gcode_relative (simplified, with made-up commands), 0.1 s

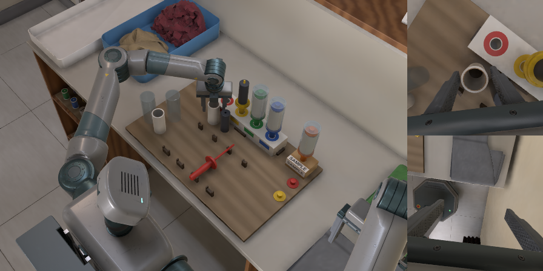R 379 -468 478, 0 0 -100, 0 -100 0, 128. L 673 306 91, 15 15 -98, 71 -71 0, 64. Base. Camera -145 -535 1461, 41 45 -80, 74 -67 0

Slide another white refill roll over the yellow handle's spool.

T2 G91 G1 X0.0 Y0.0 Z0.0 A0.0 B0.0 C0.2 S43.7
